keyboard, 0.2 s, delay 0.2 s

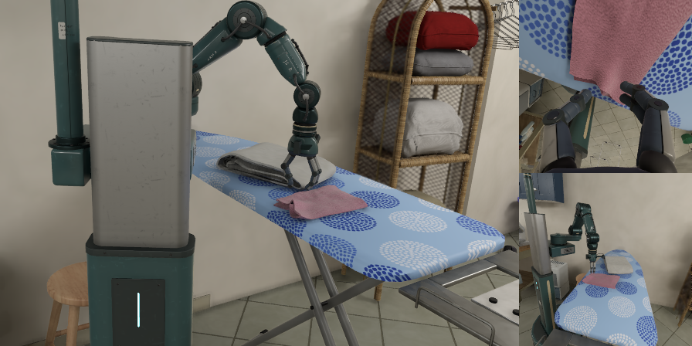R 128 407 1295, 0 100 0, 89 0 -46, 37, tips 0 -26 122, 10 26 123, -10 26 124. Camera 1385, 2 29 96, 100 -6 0

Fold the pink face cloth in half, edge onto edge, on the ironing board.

> d8 r24 w23 i1 q14 z28
